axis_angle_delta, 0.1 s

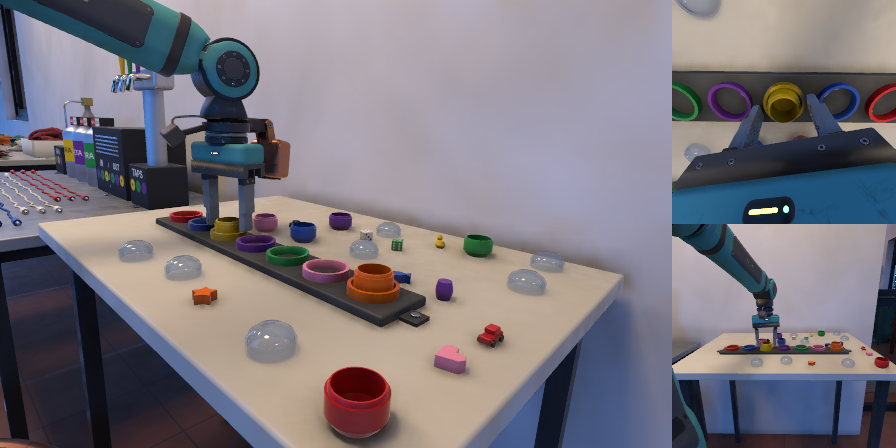R 457 -211 39, 0 0 -100, 0 100 0, 62. Camera 0 -680 191, 84 50 -23, 52 -86 4

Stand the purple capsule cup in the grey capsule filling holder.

position: 1.0 -0.5 1.9
